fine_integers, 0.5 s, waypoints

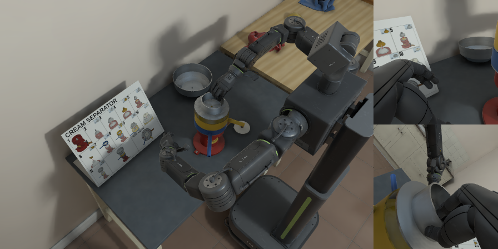R 404 130 1072, 15 31 -94, -9 95 30, 0, tips 13 32 104, 16 43 106, 3 43 103, -10 47 102, -23 55 91. L 443 360 941, 4 -60 -80, -97 17 -17, 64, tips 13 -1 104, 19 -78 105, 5 -78 105, -8 -34 56, -18 -32 50. Base. Camera -141 894 2117, 42 -43 -80, -72 -70 0
40377,13019,107243,-951,29392,4604,0,1274,3209,10365,1602,4324,10571,330,4269,10312,-1011,4723,10158,-2305,5481,9134,44289,36038,94091,16626,-20953,7389,6435,1282,-97,10429,1947,-7770,10506,535,-7815,10476,-810,-3375,5564,-1800,-3241,4971,0,0,0

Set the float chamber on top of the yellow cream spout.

40357,12982,105948,-952,29369,4650,0,1256,5408,9358,1628,3133,10073,380,3758,10013,-1010,4528,10054,-2398,5286,9098,44289,36030,94112,16630,-20958,7381,6416,1210,-77,10427,1951,-7751,10508,534,-7848,10473,-815,-3385,5514,-1783,-3244,4979,-10,24,1
